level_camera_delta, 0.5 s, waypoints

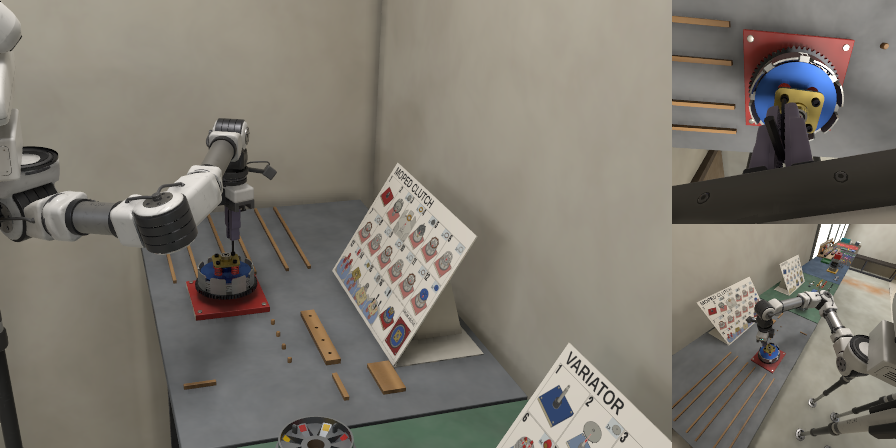R -204 753 1661, 0 100 0, 57 0 -82, 4. Base. Camera 903, 1 40 92, 100 -3 0

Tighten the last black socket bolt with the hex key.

R499500501500365500496 B500500500
